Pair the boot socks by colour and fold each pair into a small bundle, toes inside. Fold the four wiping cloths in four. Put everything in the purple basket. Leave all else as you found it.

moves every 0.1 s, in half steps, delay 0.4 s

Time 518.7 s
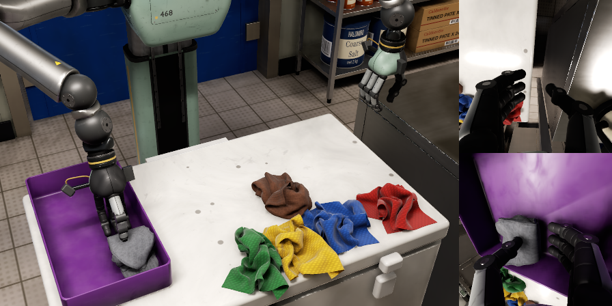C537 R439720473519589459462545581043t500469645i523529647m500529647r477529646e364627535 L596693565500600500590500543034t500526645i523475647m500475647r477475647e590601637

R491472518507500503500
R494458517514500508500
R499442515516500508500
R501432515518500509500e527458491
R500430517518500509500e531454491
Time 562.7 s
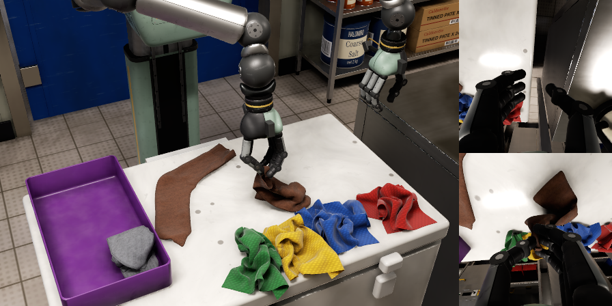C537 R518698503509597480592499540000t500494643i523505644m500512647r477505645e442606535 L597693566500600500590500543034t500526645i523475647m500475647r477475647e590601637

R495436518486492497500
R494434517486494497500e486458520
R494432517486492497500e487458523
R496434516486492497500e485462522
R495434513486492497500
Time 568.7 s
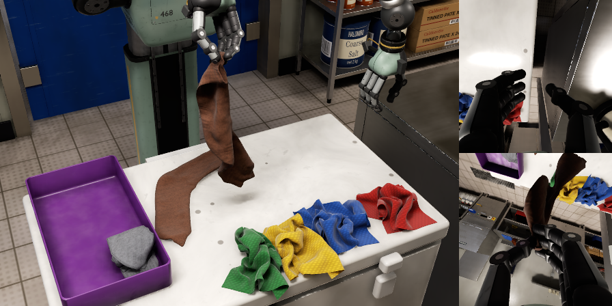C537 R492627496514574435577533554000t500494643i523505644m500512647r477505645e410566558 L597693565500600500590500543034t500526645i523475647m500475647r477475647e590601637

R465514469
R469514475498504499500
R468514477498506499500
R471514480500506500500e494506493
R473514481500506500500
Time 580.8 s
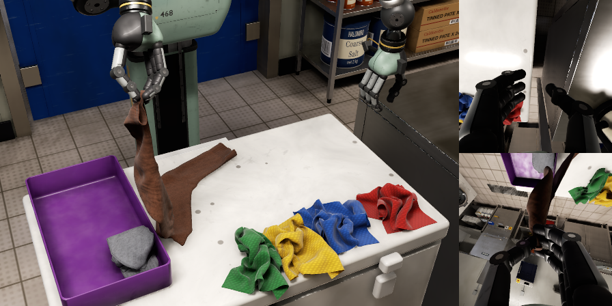C537 R458634474506575434585530542000t500494643i523505644m500512647r477504645e388573554 L597693566500600500590500543034t500526645i523475647m500475647r477475647e590601637

R499498504
hold
hold
hold
hold
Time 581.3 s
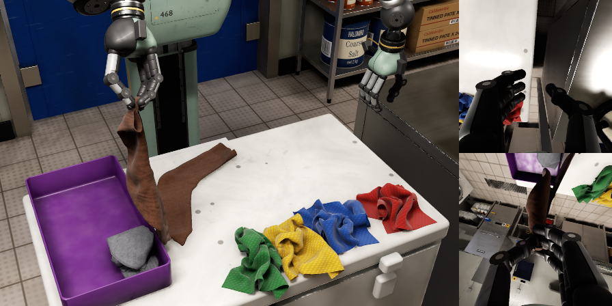C537 R456634469508574434583531546000t500494643i523505644m500512647r477504645e385577550 L597693565500600500590500543034t500526645i523475647m500475647r477475647e590601637

R499498502
R501498503
hold
hold
hold
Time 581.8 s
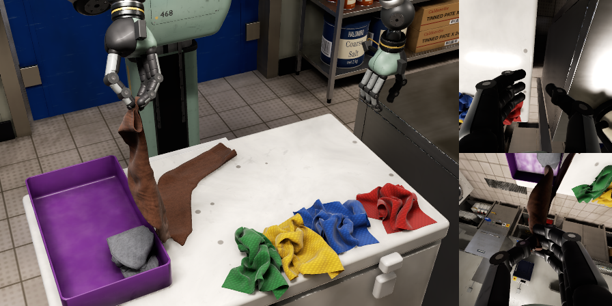C537 R456634469508574433583531545000t500494643i523505644m500512647r477504645e385577550 L597693565500600500590500543034t500526645i523475647m500475647r477475647e590601637

hold
hold
hold
hold
hold
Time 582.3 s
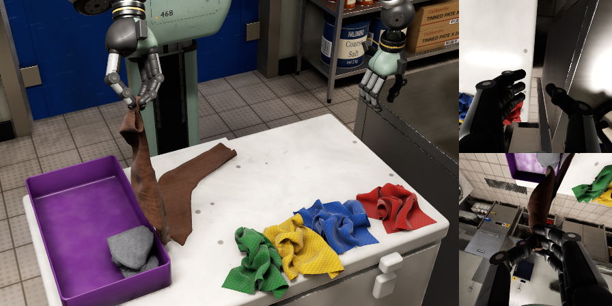C537 R457634469508574433583531545000t500494643i523505644m500512647r477504645e385577550 L597693565500600500590500543034t500526645i523475647m500475647r477475647e590601637

hold
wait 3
R512500509499496502500
R524504516500494504500
R531506519500492504500
R530506516500492504500
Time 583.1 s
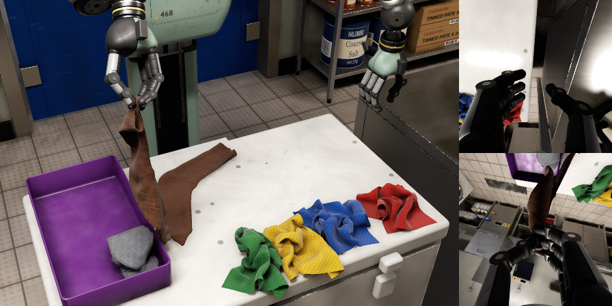C537 R457634469508574433583531545000t500494643i523505644m500512647r477504645e385577550 L597693565500600500590500543034t500526645i523475647m500475647r477475647e590601637

R525506514499492504500
R518508514499492504500
R513510511500492504500
R508510507500492504500
R503510508
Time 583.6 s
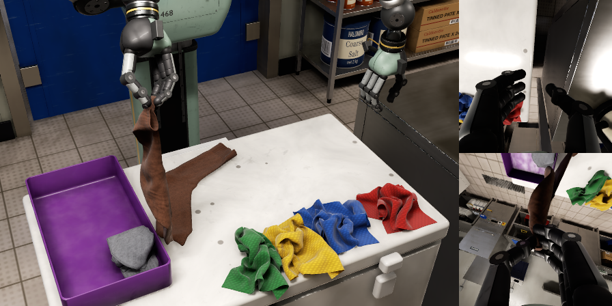C537 R465636473510574434579535551000t500494643i523505644m500512647r477504645e390576550 L597693565500600500590500543034t500526645i523475647m500475647r477475647e590601637

R500512511
R496514516
R492514521
R489516524
R488518525
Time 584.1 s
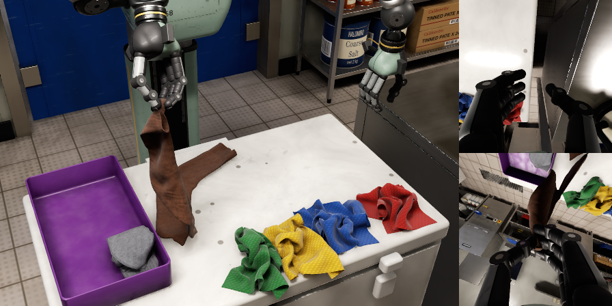C537 R467639475511575434575537555000t500494643i523505644m500512647r477504645e391576549 L597693565500600500590500543034t500526645i523475647m500475647r477475647e590601637

R489520528e495498502
R489522528502502501500
R490524531502504501500
R490528532504504501500
R489532534504504500500
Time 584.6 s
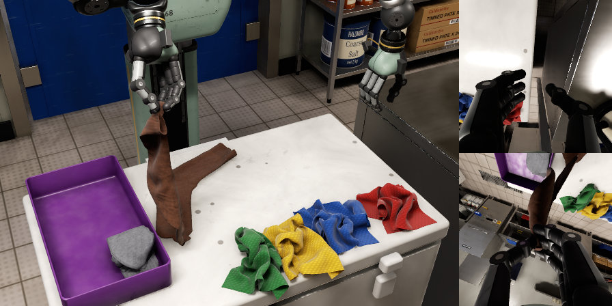C537 R465644480511575434575537555000t500494643i523505644m500512647r477504645e388577549 L597693565500600500590500543034t500526645i523475647m500475647r477475647e590601637

R491534535504506500500
R490534537
R491534539502504501500
R492534542504506501500
R492534542504506501500e519498496
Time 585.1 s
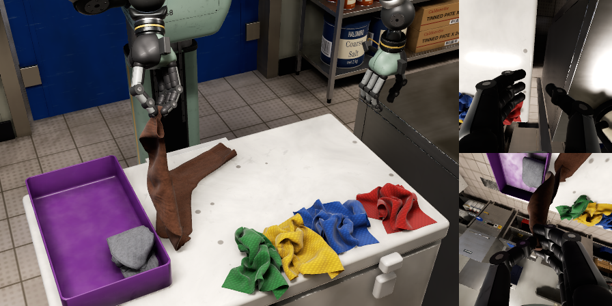C537 R463653489508577436577535553000t500494643i523505644m500512647r477504645e388577549 L597693565500600500590500543034t500526645i523475647m500475647r477475647e590601637

R492534542504504500500e516498498
R492532542504506500500
R494530543504510500500
R495528541504514500500
R496526544506516500500
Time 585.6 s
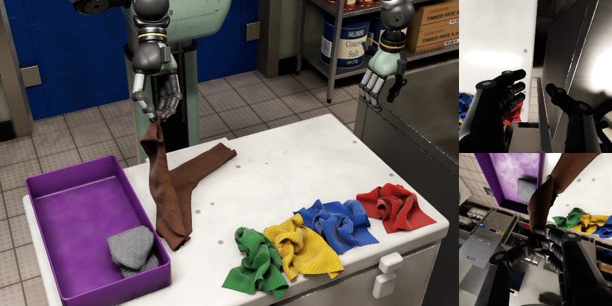C537 R461662499505578438579535550000t500494643i523505644m500512647r477504645e390577548 L597693565500600500590500543034t500526645i523475647m500475647r477475647e590601637

R499524547506518500500e550482511
R500522549506520500500e558472522
R500520549507522498500e554480516
R501520548507522498500e548494503
R504524546507520498500e548500499
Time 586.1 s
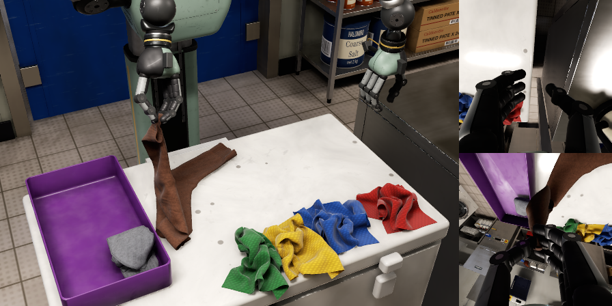C537 R460671511498581442585532541000t500494643i523505644m500512647r477504645e400575548 L597693565500600500590500543034t500526645i523475647m500475647r477475647e590601637

R504524545507520498500e549502502
R508524542507520498500e550496509
R511524538506520500500e554494515
R512526535506520500500e550502509
R514528531507520498500e544512498
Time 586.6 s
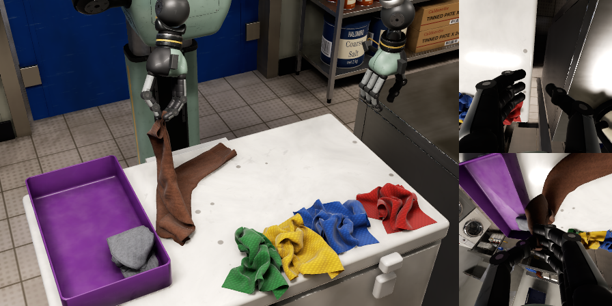C537 R462677524488585448592529525000t500494643i523505644m500512647r477504645e413572551 L597693565500600500590500543034t500526645i523475647m500475647r477475647e590601637

R515532527508520497500
R517534524506518496500
R519536522506518496500
R521536523506520496500
R523538524506520496500
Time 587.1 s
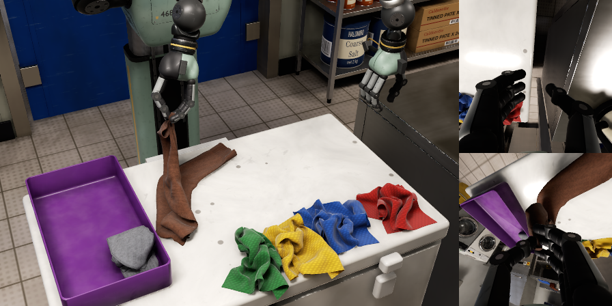C537 R465684532480587455596527511000t500494643i523505644m500512647r477504645e424572553 L597693566500600500590500543034t500526645i523475647m500475647r477475647e590601637

R523538524506518496500
R523538524506518496500
R522536521504518495500
R521538523504518495500e533530491
R521536523506516496500e529528492
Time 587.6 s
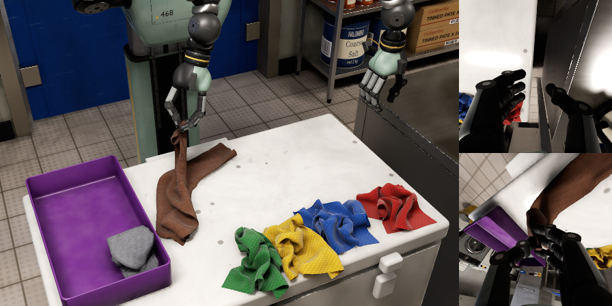C537 R471694538476590465597524495000t500494643i523505644m500512647r477504645e435579549 L597693566500600500590500543034t500526645i523475647m500475647r477475647e590601637

R521532523507512494500
R522532526507506494500e514538480
R522532528507502494500
R522532528507500494500
R524532526505500491500
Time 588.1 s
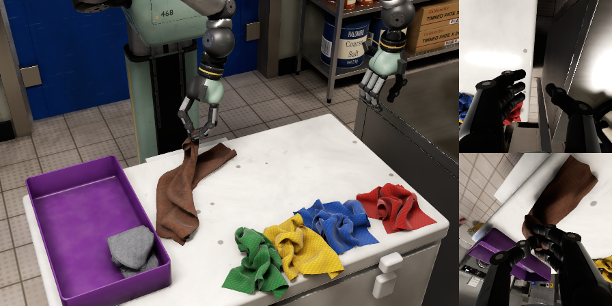C537 R478705545474593473596521480000t500494643i523505644m500512647r477504645e444587546 L597693566500600500590500543034t500526645i523475647m500475647r477475647e590601637

R522530526505500491500
R520528525507500494500
R515524521507500494500
R513520516505500493500
R510516513504500495500
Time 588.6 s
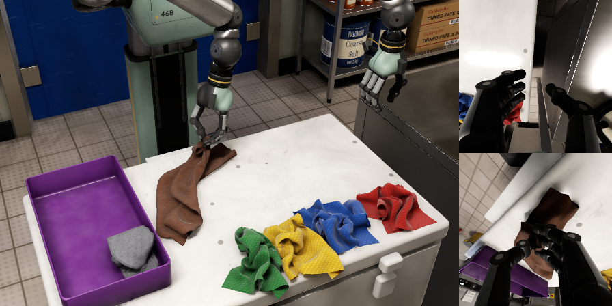C537 R486715552480596480597516480000t500494643i523505644m500512647r477504645e449598543 L597693566500600500590500543034t500526645i523475647m500475647r477475647e590601637

R508514512504500495500
R505512508
R503510508503500497500
hold
hold
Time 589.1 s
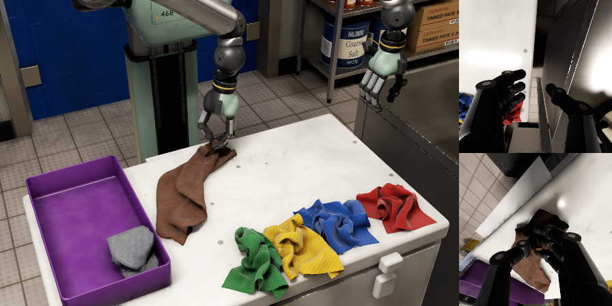C537 R490720557484598484597513480000t500494643i523505644m500512647r477504645e451603541 L597693566500600500590500543034t500526645i523475647m500475647r477475647e590601637

hold
hold
hold
hold
hold
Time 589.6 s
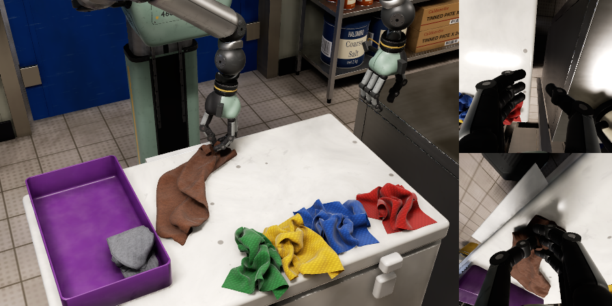C537 R491722557485598486597512481000t500494643i523505644m500512647r477504645e451604541 L597693566500600500590500543034t500526645i523475647m500475647r477475647e590601637

R487484489495500502500
R476468478492500505500e492470510
R472460472491500507500
R473458470493500508500
R475458471493500508500
R477458472490500509500
R477454472490500509500
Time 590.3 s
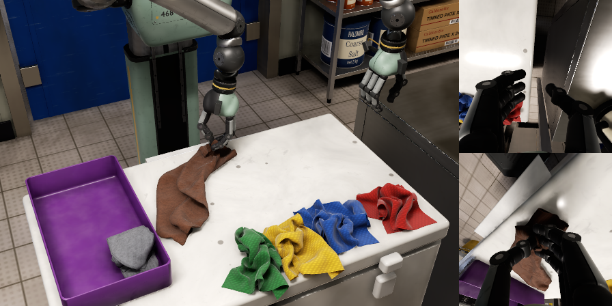C537 R489719555484597483597513480000t500494643i523505644m500512647r477504645e450601542 L597693565500600500590500543034t500526645i523475647m500475647r477475647e590601637

R478452472491500507500
R478450472491500507500e485466516
R478448472492500505500e485464518
R479444471493500506500e484458524
R481442471493500506500e487448538
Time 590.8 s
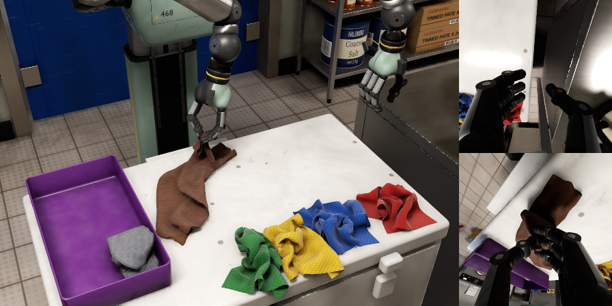C537 R482707547476594475596519479000t500494643i523505644m500512647r477504645e446592544 L597693565500600500590500543034t500526645i523475647m500475647r477475647e590601637

R484438470492498505500e486450542
R483438472492498505500e483460532
R483438472492500505500e482470523
R483438468492500505500e488464536
R485440466492500505500e494460549
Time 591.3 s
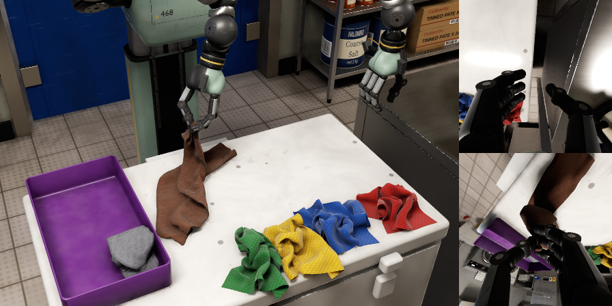C537 R477691538471590468595523478000t500494643i523505644m500512647r477504645e440578553 L597693565500600500590500543034t500526645i523475647m500475647r477475647e590601637

R487442467492500505500e494466543
R488446470492500503500e492478527
R488446465492500503500
R490446460
R491446456495500502500
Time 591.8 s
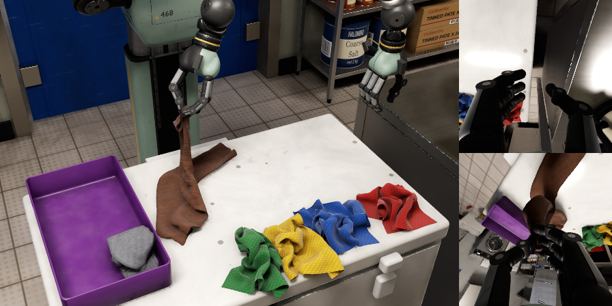C537 R473676530467586462594525477000t500494643i523505644m500512647r477504645e436570561 L597693565500600500590500543034t500526645i523475647m500475647r477475647e590601637

R492446454495500502500
R494444455493500502500
R496448455493500502500e506492517
R495450453495498502500
R497450452495498502500
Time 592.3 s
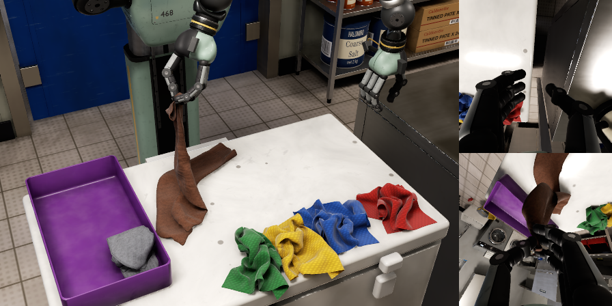C537 R471662520465583457593526475000t500494643i523505644m500512647r477504645e433565567 L597693565500600500590500543034t500526645i523475647m500475647r477475647e590601637

R497454452495500502500
R497460452493500502500
R496466454493500502500
R497472458495498502500
R497476463495498502500
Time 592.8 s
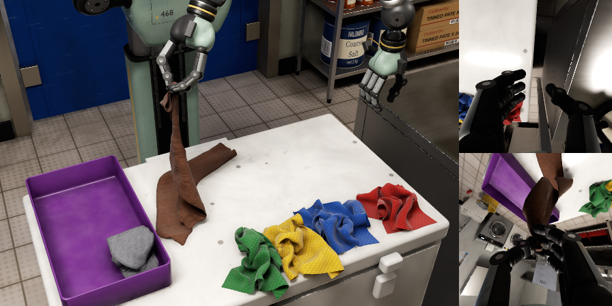C537 R471647506464580453593527475000t500494643i523505644m500512647r477504645e433562570 L597693566500600500590500543034t500526645i523475647m500475647r477475647e590601637

R497482464495500502500
R497486464
R496488466497500501500
R497490469
R497490469497500501500e512518479
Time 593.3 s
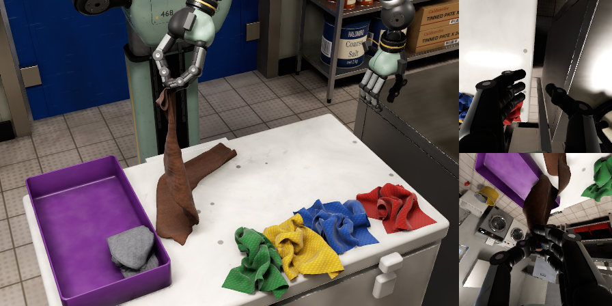C537 R471639494462577449592528474000t500494643i523505644m500512647r477504645e437564570 L597693566500600500590500543034t500526645i523475647m500475647r477475647e590601637

R498490471e510520474
R498494471497500501500e509522476
R497494473e512520479
R499496474497498501500e512520481
R498496478e511520483
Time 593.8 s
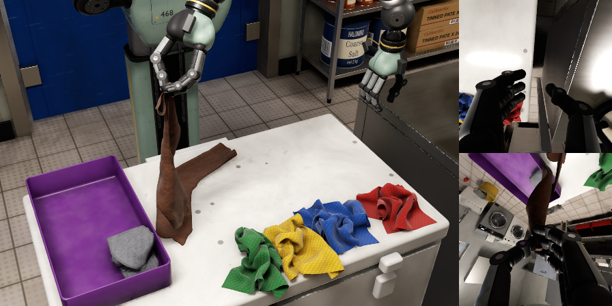C537 R471635485461576448592529473000t500494643i523505644m500512647r477504645e440567567 L597693566500600500590500543034t500526645i523475647m500475647r477475647e590601637

R496498488e509516487
R497498497
hold
hold
hold
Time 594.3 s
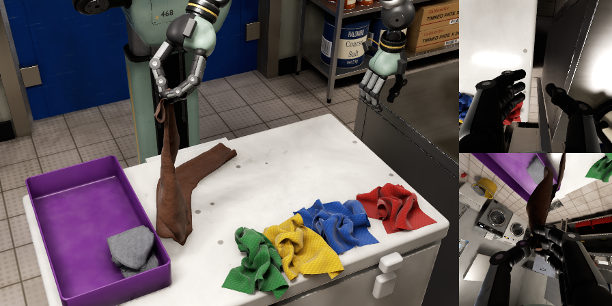C537 R471634477461574446592529473000t500494643i523505644m500512647r477504645e442572562 L597693566500600500590500543034t500526645i523475647m500475647r477475647e590601637

hold
hold
hold
hold
hold
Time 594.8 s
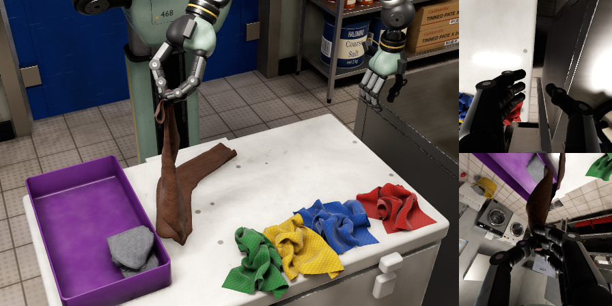C537 R471634476461574446592529473000t500494643i523505644m500512647r477504645e442572561 L597693566500600500590500543034t500526645i523475647m500475647r477475647e590601637

hold
hold
hold
hold
hold
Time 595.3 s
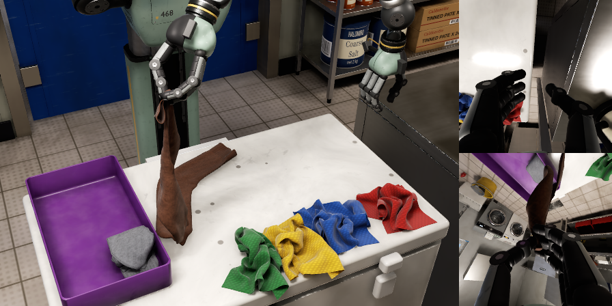C537 R471634476461574446592529473000t500494643i523505644m500512647r477504645e442572561 L597693566500600500590500543034t500526645i523475647m500475647r477475647e590601637

hold
hold
hold
hold
hold
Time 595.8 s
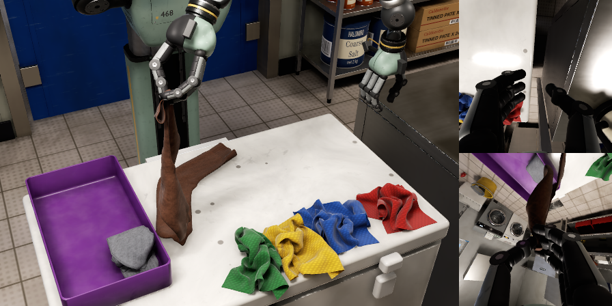C537 R471634476461574446592529473000t500494643i523505644m500512647r477504645e442572561 L597693566500600500590500543034t500526645i523475647m500475647r477475647e590601637

hold
hold
hold
hold
hold
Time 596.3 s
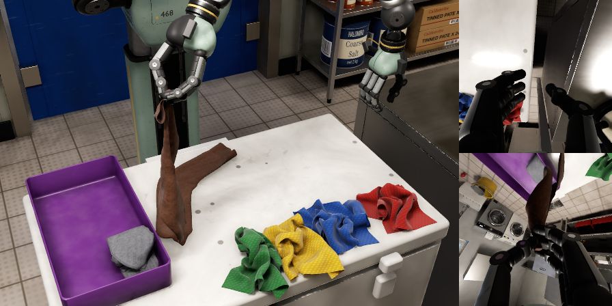C537 R471634476461574446592529473000t500494643i523505644m500512647r477504645e442572561 L597693566500600500590500543034t500526645i523475647m500475647r477475647e590601637

hold
hold
hold
hold
hold
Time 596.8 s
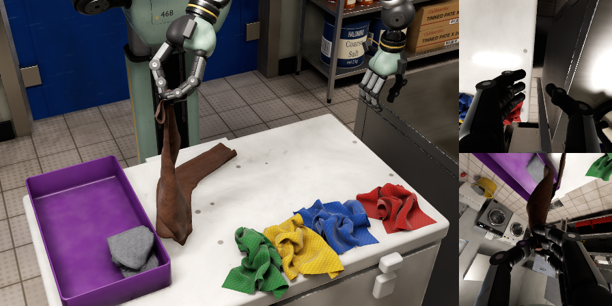C537 R471634476461574446592529473000t500494643i523505644m500512647r477504645e442572561 L597693566500600500590500543034t500526645i523475647m500475647r477475647e590601637

hold
hold
hold
hold
hold
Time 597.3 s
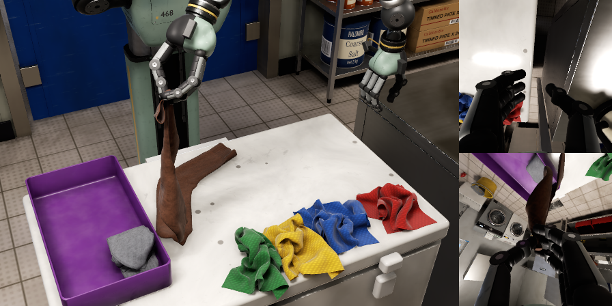C537 R471634476461574446592529473000t500494643i523505644m500512647r477504645e442572561 L597693566500600500590500543034t500526645i523475647m500475647r477475647e590601637

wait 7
R504504495500502496500
R513508488501502492500
R516510487501502492500
R513510490501502492500
R506512496501502492500
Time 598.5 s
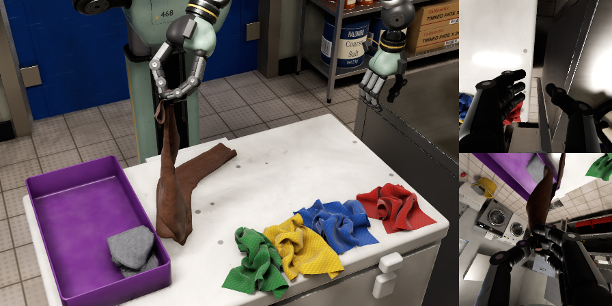C537 R471634476461574446592529473000t500494643i523505644m500512647r477504645e442572561 L597693566500600500590500543034t500526645i523475647m500475647r477475647e590601637

R498510499501500492500
R490510503
R486510503501500498500
R483512506
R478514507
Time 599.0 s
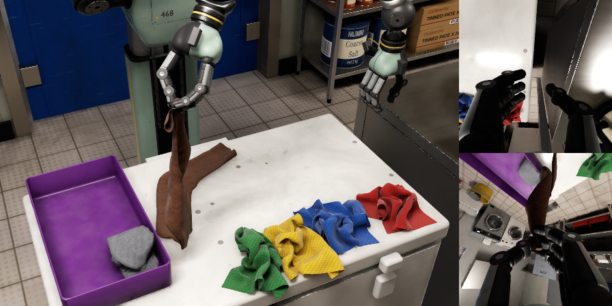C537 R475638473466578447593522471000t500494643i523505644m500512647r477504645e442575558 L597693565500600500590500543034t500526645i523475647m500475647r477475647e590601637

R474512507
R473512509
R473514513
R475514514
R479514515
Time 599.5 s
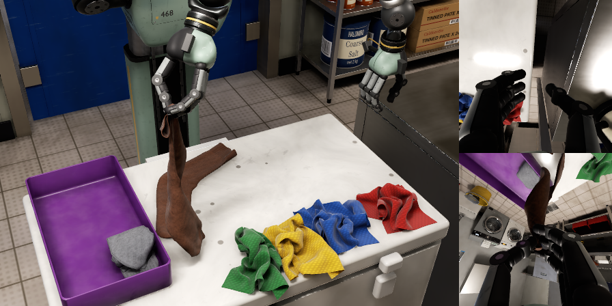C537 R472641474467579448594521472000t500494643i523505644m500512647r477504645e438574557 L597693566500600500590500543034t500526645i523475647m500475647r477475647e590601637

R483514517
R483518521503500499500
R485520522
R484520524503500499500e488496498
R485520527503498499500e487496499
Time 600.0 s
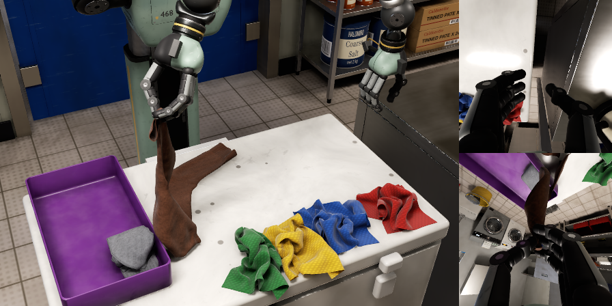C537 R467645477467578448594521472000t500494643i523505644m500512647r477504645e431572556 L597693566500600500590500543034t500526645i523475647m500475647r477475647e590601637

R484522530503498499500
R481524531504500500500
R482522530504500500500
R482524530
R483526532503498499500
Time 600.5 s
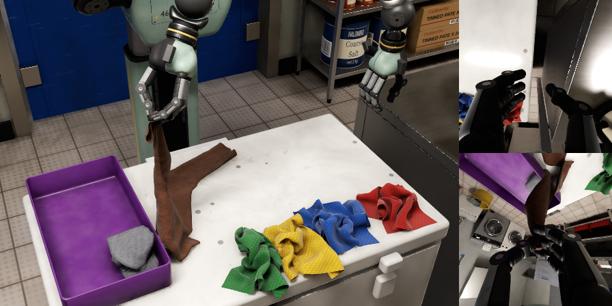C537 R463651483468580449594521473000t500494643i523505644m500512647r477504645e424570555 L597693566500600500590500543034t500526645i523475647m500475647r477475647e590601637

R483524534
R483524534503500499500
R481524531503500499500
R483524528504500500500e489502496
R485524528504498500500e491500496
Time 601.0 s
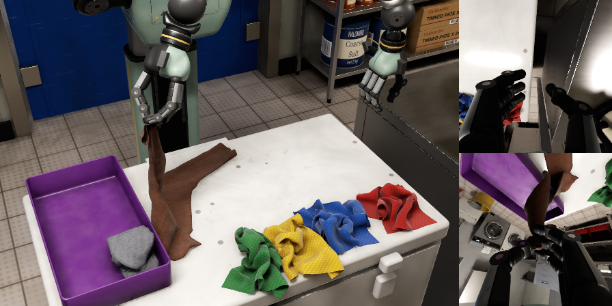C537 R459657491468581451594521474000t500494643i523505644m500512647r477504645e420570554 L597693565500600500590500543034t500526645i523475647m500475647r477475647e590601637

R486524531504498500500e491502496
R487524529505498498500
R489524528505498498500
R493522529504498500500
R494522532506498500500
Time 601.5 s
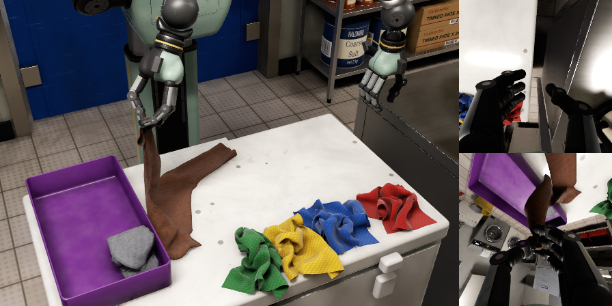C537 R456664499469583453595521476000t500494643i523505644m500512647r477504645e416570553 L597693565500600500590500543034t500526645i523475647m500475647r477475647e590601637

R496522533506498500500
R498524533505498498500
R498524533505498498500
R500522532504498500500
R500522532504498500500
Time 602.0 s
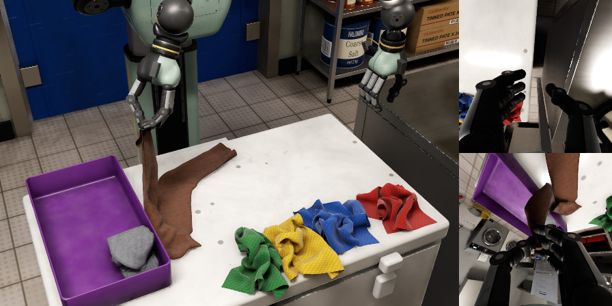C537 R454671507471585456595522479000t500494643i523505644m500512647r477504645e413571552 L597693565500600500590500543034t500526645i523475647m500475647r477475647e590601637

R502524533506498500500
R503522531507498498500e512504496
R501512520503498499500e509500499
R497502507
hold
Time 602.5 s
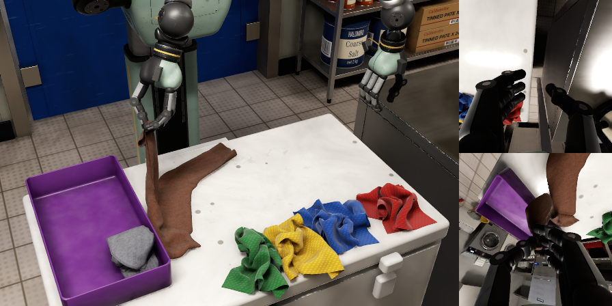C537 R454678515472587459596522482000t500494643i523505644m500512647r477504645e414573550 L597693566500600500590500543034t500526645i523475647m500475647r477475647e590601637

hold
hold
hold
hold
hold
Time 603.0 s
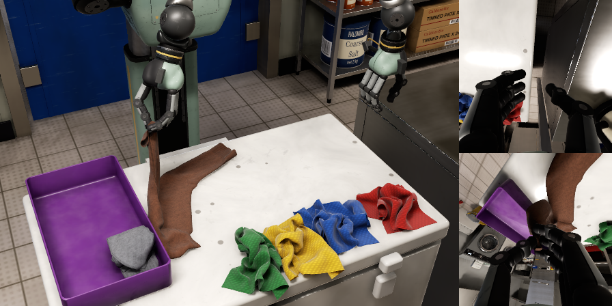C537 R455681520473588461596522483000t500494643i523505644m500512647r477504645e415573550 L597693566500600500590500543034t500526645i523475647m500475647r477475647e590601637

R497500518503500499500
R495500535503500497500
R495500541503500497500
R496500539505500498500
R496502537507500498500
R498502533505500498500
R497504531505500498500
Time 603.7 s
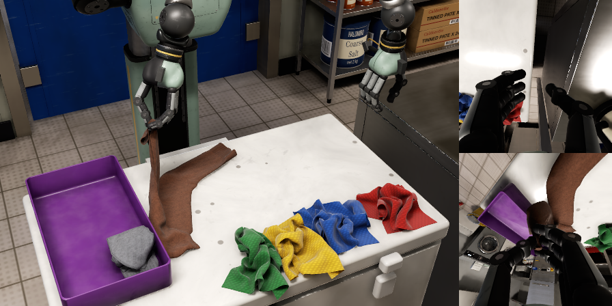C537 R455681523474589462596521484000t500494643i523505644m500512647r477504645e414573550 L597693565500600500590500543034t500526645i523475647m500475647r477475647e590601637

R496504528505500498500
R497504525505500498500
R498506523506500496500e496500500
R498508521506500496500e496502499
R497510518505500498500
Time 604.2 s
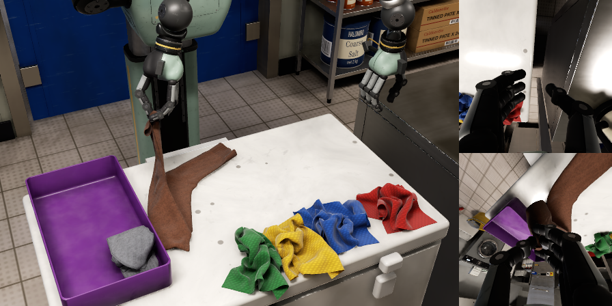C537 R455682533476591467597520485000t500494643i523505644m500512647r477504645e412572550 L597693566500600500590500543034t500526645i523475647m500475647r477475647e590601637

R496516516505500498500
R497520514505500498500
R498524512503500497500
R498528512503502497500
R500528511505502498500
